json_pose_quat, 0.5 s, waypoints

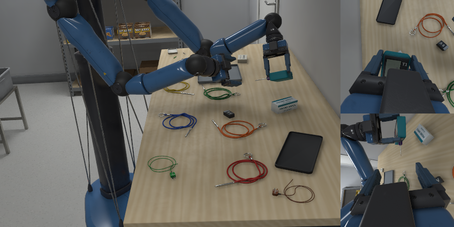R 541 233 195, 2 92 -39, 55 -34 -76, 94. L 634 395 167, 48 -47 -75, -85 -46 -25, 72. Base. Camera 1502 -923 773, -69 58 -45, 67 74 -8
{"right": {"position": [0.541, 0.233, 0.195], "rotation": [0.525, -0.801, -0.236, -0.167], "gripper": 0.094}, "left": {"position": [0.634, 0.395, 0.167], "rotation": [0.068, 0.780, -0.514, 0.350], "gripper": 0.072}, "base": [0.000, 0.000, 0.000]}

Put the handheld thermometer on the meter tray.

{"right": {"position": [0.542, 0.231, 0.195], "rotation": [0.525, -0.800, -0.235, -0.168]}, "left": {"position": [0.635, 0.393, 0.167], "rotation": [0.066, 0.781, -0.515, 0.348], "gripper": 0.062}, "base": [0.041, -0.032, -0.078]}
